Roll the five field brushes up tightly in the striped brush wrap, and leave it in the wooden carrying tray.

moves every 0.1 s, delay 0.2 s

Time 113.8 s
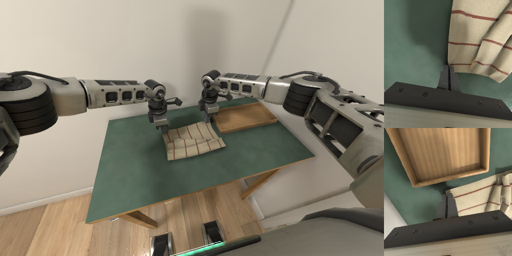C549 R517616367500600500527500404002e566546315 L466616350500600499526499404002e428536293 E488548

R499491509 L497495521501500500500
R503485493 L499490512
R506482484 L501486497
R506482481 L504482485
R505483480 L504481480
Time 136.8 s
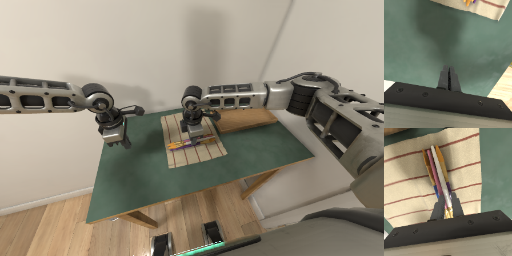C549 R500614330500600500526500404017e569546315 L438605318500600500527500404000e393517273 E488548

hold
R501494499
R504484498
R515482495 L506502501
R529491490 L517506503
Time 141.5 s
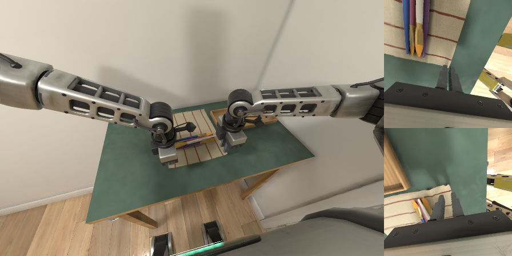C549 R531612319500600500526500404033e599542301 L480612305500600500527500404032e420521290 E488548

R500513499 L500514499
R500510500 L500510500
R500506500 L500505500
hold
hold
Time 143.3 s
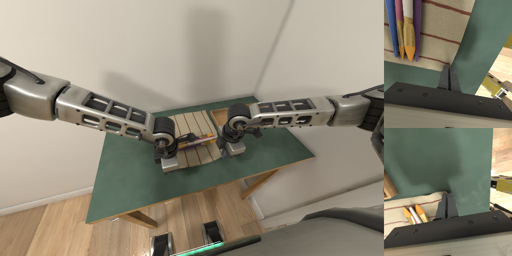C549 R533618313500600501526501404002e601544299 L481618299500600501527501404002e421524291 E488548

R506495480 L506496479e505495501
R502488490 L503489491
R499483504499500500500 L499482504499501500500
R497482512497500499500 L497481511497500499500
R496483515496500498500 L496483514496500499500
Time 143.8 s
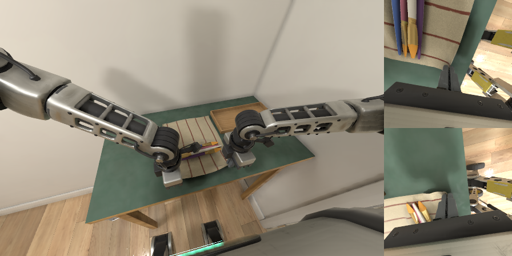C549 R535613306500600500526500404002e604542296 L483613292500600500526500404002e422519291 E488548

R495484516493500498500 L495485516493500498500
R496486516490500497500 L495486517490500498500
R495489518489500497500 L495489518489500497500
R495493519489500497500 L495493519489500497500
R495497519489500497500 L495497519488500497500
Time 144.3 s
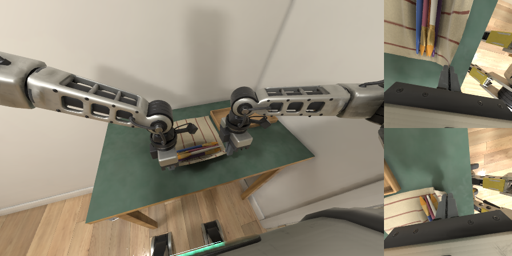C549 R532605315504599485526485405002e598539302 L481604301504599486526485405002e416519289 E488548

R495500519488500497500 L495500519488500496500
R495504519487500496500e473501516 L495504519487500496500
R495507519487500496500 L494507519487500497500
R495510517488500497500 L495511517488500497500
R496514515489500497500 L496514515489500497500
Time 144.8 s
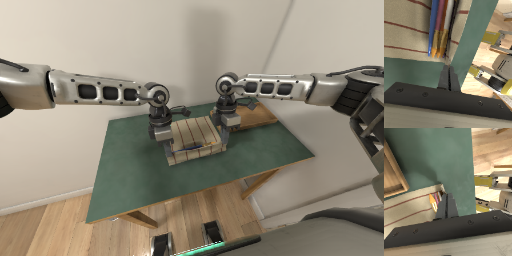C549 R529605325510592463524461411002e585540310 L478605311510592463525461411002e419529290 E488548

R496515513490500497500 L497515513490500497500
R497514511492500497500 L497514511491500498500
R499509507495500498500 L498509507495500499500
hold
hold
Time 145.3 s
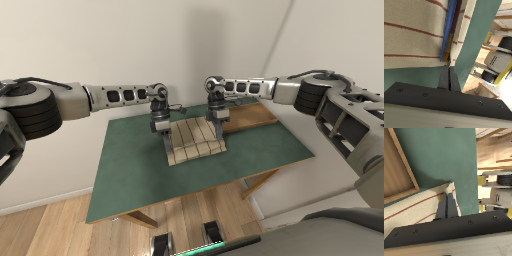C549 R528612331515584448522446419002e571546314 L476612317514584448523446419002e428540292 E488548

L500499500500500500500
R500500500 L500500500
L500500500
R500500500500500500518 L500500500500500500518
hold
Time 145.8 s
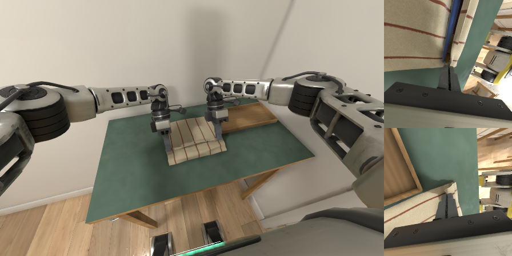C549 R528612332515584447522445419002e571546314 L476612318514584447522446419005e428540292 E488548

hold
hold
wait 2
R498495506502500501500 L498496506502500500500
R494486518506500502500 L495486518506500501500
R491481530511500503500 L492481530511500503500
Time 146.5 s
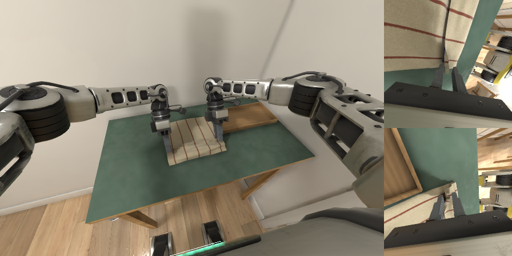C549 R528612332515584448522446419020e571545314 L476612318514584448522446419020e428540293 E488548

R490486537515500504500 L490486536515500504500
R490493540517500505500 L489493539517500505500
R489498541518500505500 L489498541517500505500
R488502542518500504500 L489503542517500505500
R488507543517500504500 L488507544517500505500
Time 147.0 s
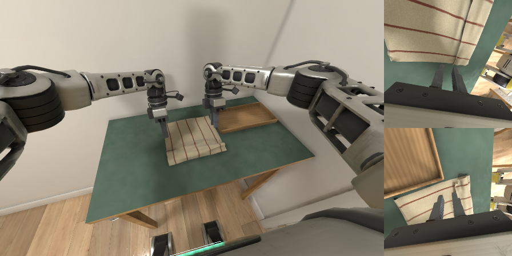C549 R523605350508595470525469408020e568540316 L471605336508595470525469408020e430533294 E488548

R488510542515500504500 L488510542516500504500
R490512538514500504500 L489511537514500504500
R493509527510500503500 L492509527510500503500
R497505513 L497505513
R499502503502500500500
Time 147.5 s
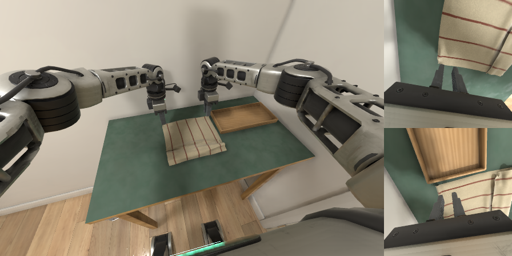C549 R516609372500600498526498403020e559541317 L465609358500600499527499404020e438536294 E488548

L500501500501500500500
hold
hold
R500513502500500500515 L501513501500500500515
R501524503 L501524501
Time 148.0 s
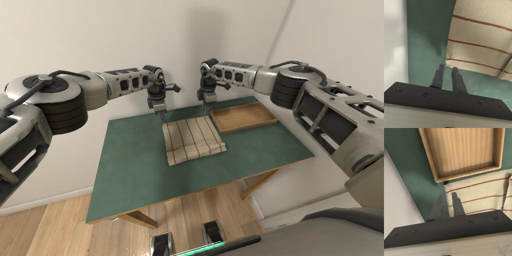C549 R516610373500600500526500404020e559542317 L465610359500600500526500404020e438537294 E488548

R500525502 L501525500
R500518501 L500518500
R500510500 L500510499
R500503500 L501503500
hold
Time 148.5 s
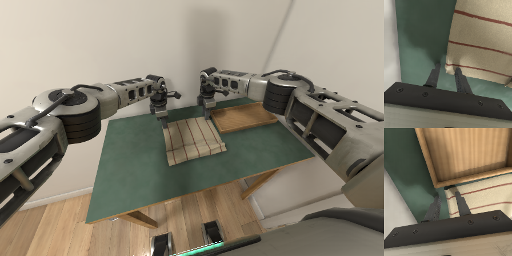C549 R516619375500600500526500404035e555547316 L465619360500600500526500404035e443544294 E488548

hold
R500502500500500500465 L501502500500500500465
hold
hold
hold
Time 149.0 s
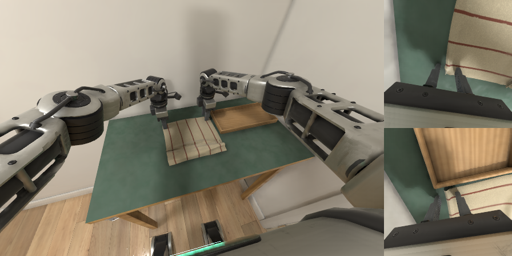C549 R516619374500600500526500404002e555547316 L465619360500600500526500404002e444544294 E488548

hold
hold
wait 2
R501501499 L499501499
R502492494 L501492495
R504482488 L503481489e476475502
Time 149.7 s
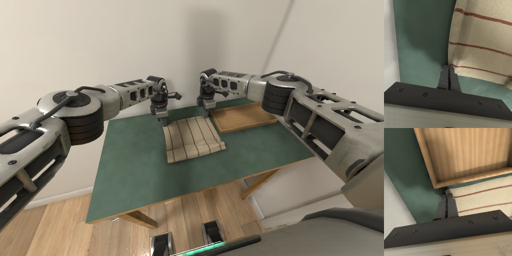C549 R516619374500600500526500404002e556547316 L465619359500600500526500404002e443544294 E488548

R506474482501500501500 L504473483501500500500
R507472477502500501500 L505472478502500500500
R507473476502500501500 L506473476502500501500
R507474476501500501500 L506474476502500501500
R507473476501500501500 L506474476
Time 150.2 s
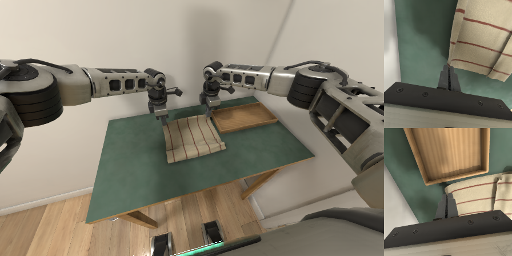C549 R519607364499600503527503404002e572539315 L468607350499600503526504404002e428528293 E488548

R506473476502500500500 L507473476502500500500
R507474475502500500500 L507474475502500501500
R507474475502500501500 L507474475502500501500
R507474475502500501500e521485490 L507475475502500501500e495487496
R507475474502500500500 L507475475502500501500e494475490
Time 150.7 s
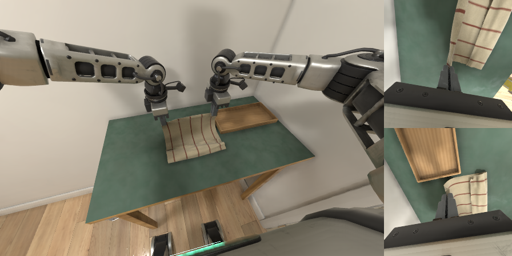C549 R523592351498600507527508404002e586533310 L471592336498600508526508404002e420513289 E488548

R507475474502501500500 L506476475502500500500e497471489
R507476475502501501500 L507475475502500500500
R507478477502500501500 L507478476502500501500
R506479479 L505480479
R505483482501500500500 L504483483501500501500
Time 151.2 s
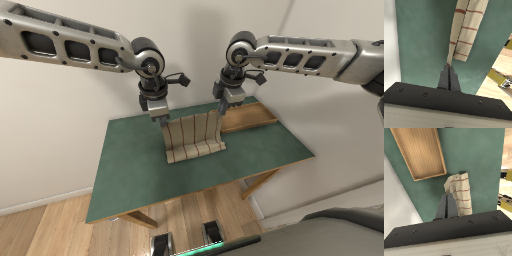C549 R527578336496599512526513404002e596526304 L475578322497599513526513404002e417501283 E488548

R503487487 L503487487
R502493493 L502493493
R501498498500500500500 L501498498500500500500
hold
hold
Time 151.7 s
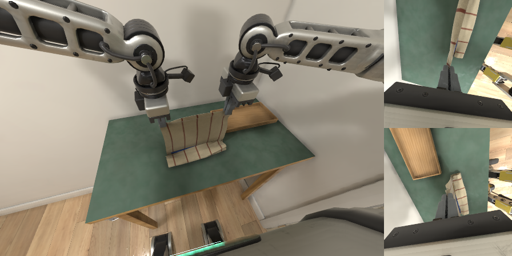C549 R528573331496599513526514404002e599524302 L477573317496599513526514405002e417497280 E488548

hold
hold
hold
hold
R504501487494500498500 L504501487494500498500
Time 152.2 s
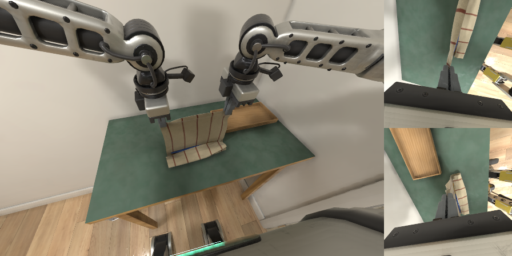C549 R528573331496599513526514404002e599524302 L477573317496599513526514405002e417497280 E488548

R507503474487500496500 L507503473487500496500
R508506468484500496500 L508506467483500496500
R509508467482500496500 L509509467482500495500
R509511468482500495500 L509512469482500495500
R508514470482500495500 L508514471483500495500
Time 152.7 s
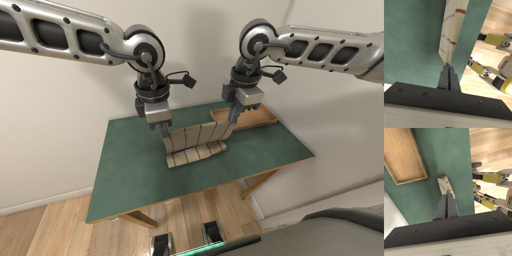C549 R532575318502600491526491404002e599525301 L480576304503600491527490404002e415501282 E488548

R507517473482500495500 L507516473482500495500e500520508
R507519476482500495500 L507518475482500495500
R507522476482500495500 L507522476482500495500
R507526476483500495500e496514503 L506526476483500495500
R506530478484500496500e495515503 L506531478484500496500
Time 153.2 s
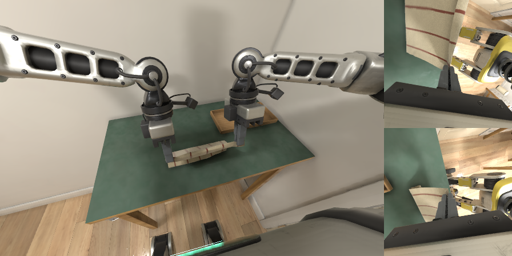C549 R536587302512589456523454414002e598531303 L485587288512589455524454414002e414514286 E488548

R505534480486500496500e495517503 L506534480486500496500
R504536486491500497500 L504536486491500497500
R503536492495500499500 L502536491495500499500
R501532495 L501532495499500500500
R501526498501500500500 L500526498
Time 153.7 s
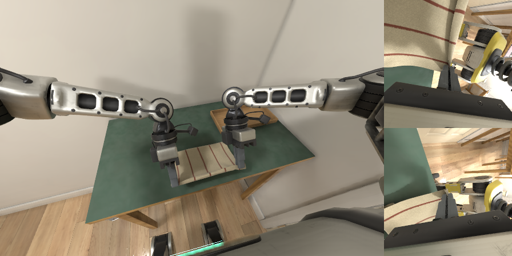C549 R538606294516578440521437425002e595541304 L487606280516578440521438425002e416531289 E488548

R500514500 L500515500
R500504500
L500500500
hold
hold
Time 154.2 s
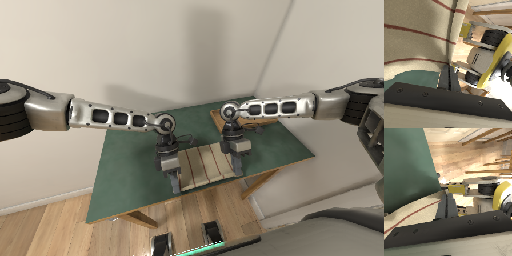C549 R538611294516579441521439424002e594544304 L487611280516579441521438424002e417536290 E488548

R500500500500500500522 L500499500500500500522
hold
L500500500
hold
hold
hold
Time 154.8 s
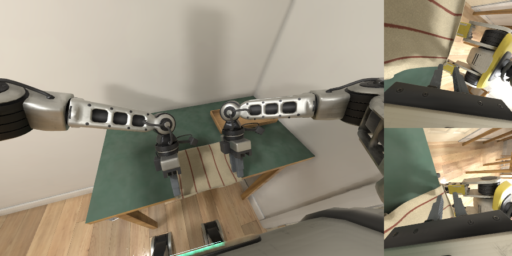C549 R538611294516579441521439424024e594544304 L487611280516579441521439424024e417535290 E488548

R499496504 L499496504
R497486513502500501500 L496486513502500500500
R495481522505500502500 L493481522506500501500
R495486526511500503500 L491487525511500503500
R495494526514500504500 L490494525514500504500e499478499
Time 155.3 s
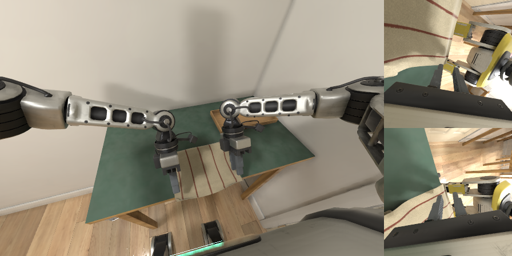C549 R537606299515581444522442422024e594541305 L485606285516581444521442421024e416532289 E488548

R496499525516500504500 L490499523515500505500e501477499
R497502524516500504500 L491501522516500505500e499482498
R497502523516500504500 L492502521516500504500e500484498
R497502523516500505500 L491502521516500504500e501484498
R497502523516500505500 L491502521516500505500
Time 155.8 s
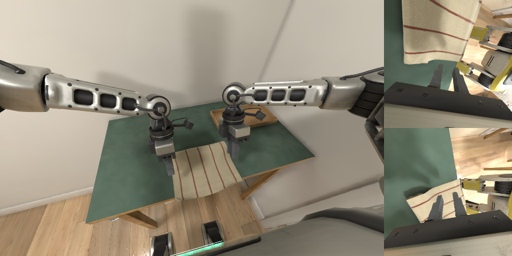C549 R535605311509594466525465410024e596538304 L481605296509594467525465410024e416521289 E488548

R497501523517500504500 L491501521516500505500
R496501523517500504500 L491501521516500504500
R497501519513500504500 L492501518514500503500
R499500510507500502500 L496500510508500502500
R500500503
